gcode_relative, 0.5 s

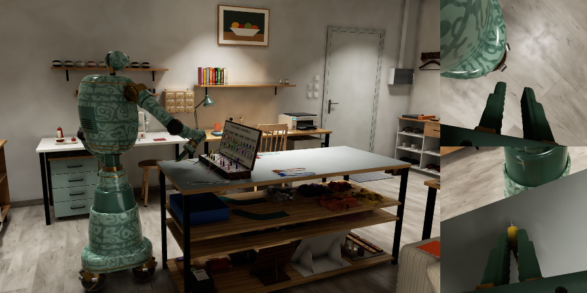R 268 -355 866, -55 41 -73, 61 79 -1, 10. L 105 259 554, -19 0 -98, -1 100 0, 20. Base. Camera -1311 -1936 1404, 77 60 -20, 62 -79 1

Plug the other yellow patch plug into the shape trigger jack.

T1 G91 G1 X87.8 Y-70.5 Z66.8 A-18.3 B-22.6 C12.6 S0.2
